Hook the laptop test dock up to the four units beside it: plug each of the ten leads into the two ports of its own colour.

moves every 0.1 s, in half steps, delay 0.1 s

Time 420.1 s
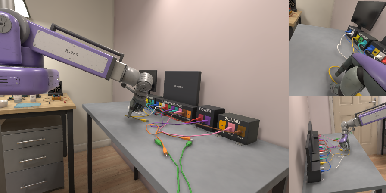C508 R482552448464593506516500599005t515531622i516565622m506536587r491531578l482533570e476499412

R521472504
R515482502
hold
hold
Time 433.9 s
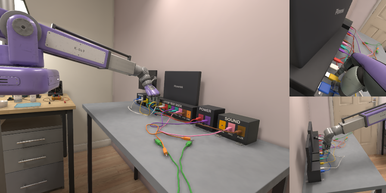C508 R521547493516597519549509413000t514537622i516561622m507533570r492529564l483531556e478492488

Rt506521491i503480494
Rt506522490i504476492
Rt506524488i505473490
Rt506525487i505472489
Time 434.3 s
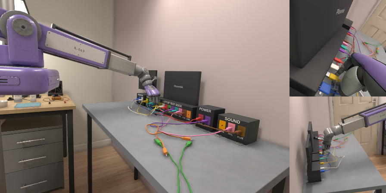C508 R521548493516597519549509413000t515538621i518562622m507533570r492529564l483531556e478492489

hold
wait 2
Rt507529484i506469487
R501498498501500498500t507530484i506468487
R501500498505502492500i506468486
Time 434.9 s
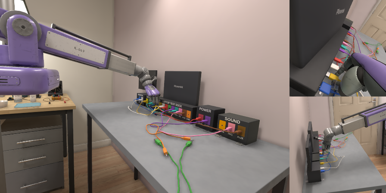C508 R521548493516597519549509413000t515538621i516561622m507533570r492529564l483531556e478492489

R502500501508502486500
R504500505509504489500
R507500507
R511500509503502499500
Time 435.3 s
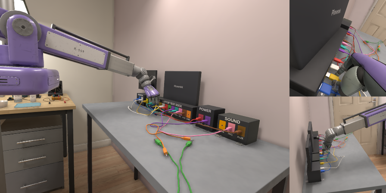C508 R521548493523595523547510412000t514538621i516561622m507533570r492529564l483531556e476493487

R513500510503502499500
R514500511503504499500
R515502510
R515500510501502498500t511529484
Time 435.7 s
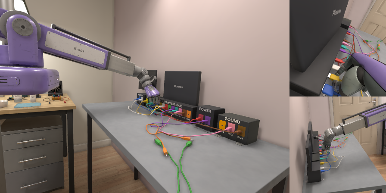C508 R522548494523595523545510411000t512539621i516562622m507533570r492529564l483531556e477493489

R515500510
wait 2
R510500506t511527486i505471489
Rt511523488i504475491
R505500503t505520491i504477493
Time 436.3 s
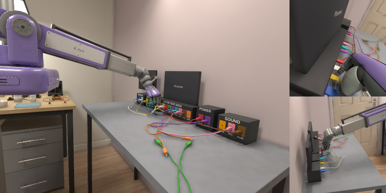C508 R523548495524594522544510411000t512539621i516562622m507533570r492529564l483531556e479494490

R498502499t505518492i503479493
R493500493t504516493i500481494
R490500494t504515494i499483495
R490500494i500485496
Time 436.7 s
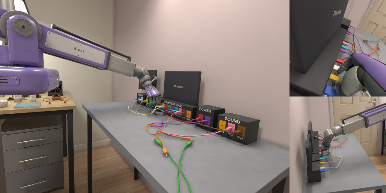C508 R523548495524594523545510411000t513538621i518561622m507533570r492529564l483531556e478493489

Rt503515494
Ri502487496
Rt501515494
hold
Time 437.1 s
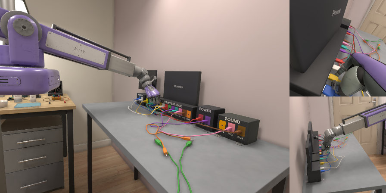C508 R523548494524594523545510411000t515537622i516561622m507533570r492529564l483531556e477494488

Rt500507497i501493498
R497498498t499500500i500499500r500500501l501500500
Rt500499500i499500500r500500501l501500500
R498498499r500500499l499500500
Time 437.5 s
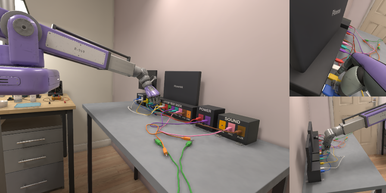C508 R522548494524594523545510411000t515537622i516562622m507533570r492529564l483531556e477494488

Rt500498500i500499500r500500499l499500500
Rt499497500i501500500
R495486497t499493500i499504500m500500501r500500501l501500501
R486466492t499490500i499505500m500502505r500501507l501499505
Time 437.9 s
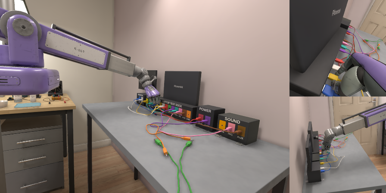C508 R522548494524594523545510411000t515536621i516564623m507533570r492529564l482531556e477494489

R474454474499504502500t500490500m499501510r500501506l501499508
R461458445499508502500t500495500i500501500m499502512l500500506
R466470415499512502500t500502501i500497500m499501507r499500503l499502509
R486484394499518502500m500502504r499501503
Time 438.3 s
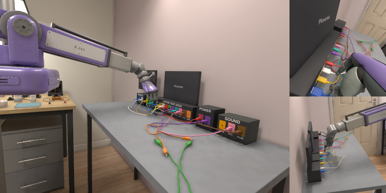C508 R517540487524595522542510410009t515527621i515568623m506534581r492530571l483530563e473487484

R507496387496522502500m500501503r499501503
R519502387496524502500t500502500m500501503r500501503l501501504
R521502388496524502500i500499500m500501504r500501503l501501502
R523502387496526502500
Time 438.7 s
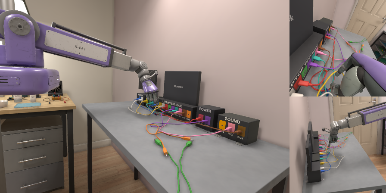C508 R518539465526595517528510404005t515530622i515565623m506536584r492531576l482532569e474486469

R523502387496526502500r500500502l500500502
R523504387496524502500
R524506386496524502500
R524506386498524503500
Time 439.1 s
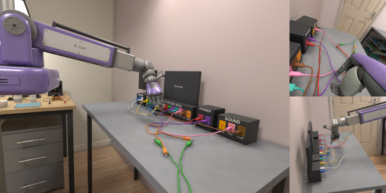C508 R522540442526596511511508401005t515531622i515564623m506536587r492531578l481532571e480486454

R524508386498526503500
R523512387495526504500
R523516387495524504500
R522518389498524503500
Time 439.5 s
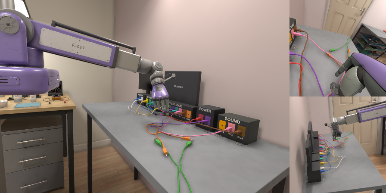C508 R527542419525597505493507400005t515531622i515564623m506536587r492531579l481532571e489488438

R521520395498522503500
R520520404498520503500
R517516421497518501500
R512512439497514501500
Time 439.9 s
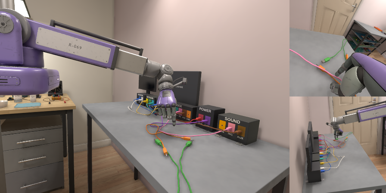C508 R531547398523597501478506403005t515531622i515564623m506536587r492531579l481532571e497491422

R506508464499508502500
R503504483
hold
hold
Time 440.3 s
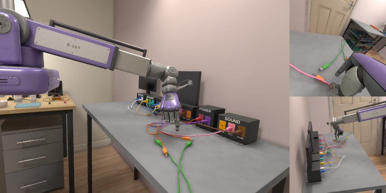C508 R533548392522598499474505404005t515531622i515564623m506536587r492531579l481532571e501493416

hold
R514500492498502499500t500501500
R531502484498504499500
R548502476500506500500
R554502475500506500500
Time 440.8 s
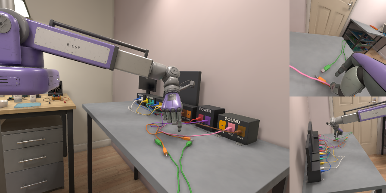C508 R536549390522598498472504404004t515531622i515564623m506536587r492531579l481532571e505494415

R556506474500506500500
R551510475498506499500
R538518481
R524524489
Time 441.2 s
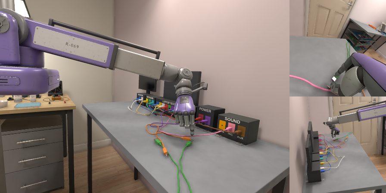C508 R547550385521598497468504405004t515532622i515564623m506536587r492531579l481532571e517495411

R511524493
R504520498
R498512503
R498508511
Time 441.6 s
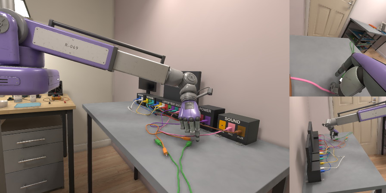C508 R550555384522598496468504405004t515532622i515564623m506536587r492531579l481532571e520500410

R496504518
R491502522
R480502521
R472504515
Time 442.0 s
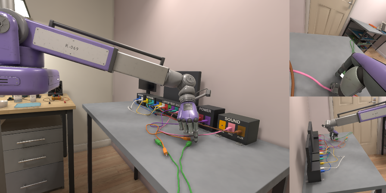C508 R549556387522597496468504405004t515532622i515564623m506536587r492531579l481532571e520501413

R468504510
R468504506
R474504505
R482504503
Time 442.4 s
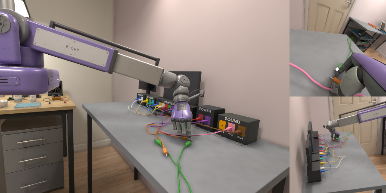C508 R544557390522597496468504405004t515532622i515564622m506536587r492531579l481532571e514502415

R490502501
hold
Rt498499500
hold
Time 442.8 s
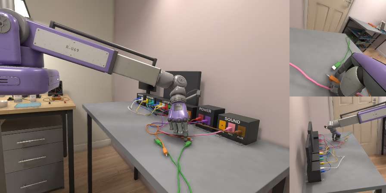C508 R541558390522597496468504405003t517532622i515564622m506536587r492531579l481532571e512502416

Rt497499500
hold
hold
R497500501t496499500
